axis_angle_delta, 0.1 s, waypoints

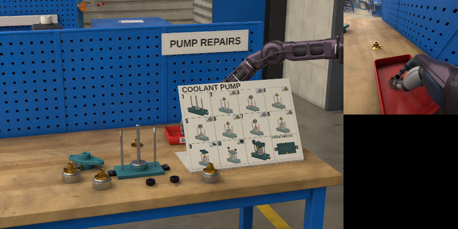R 176 -782 28, 49 -10 -87, -20 -98 0, 6, tips 13 26 104, 14 51 106, 6 38 53, -9 36 47, -18 35 43. Base. Camera 2003 -79 712, -88 -37 -30, -38 92 0

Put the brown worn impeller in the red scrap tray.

position: 0.0 0.0 -0.1; rotation: 0.38 -0.26 -0.89 0.3; gripper: 1.1; thumb: 0.0 -0.4 0.0; index: 0.0 0.4 0.0; middle: 0.0 0.0 0.0; ring: 0.1 -0.2 0.0; little: 0.0 0.0 0.0
base: 0.0 0.0 0.0
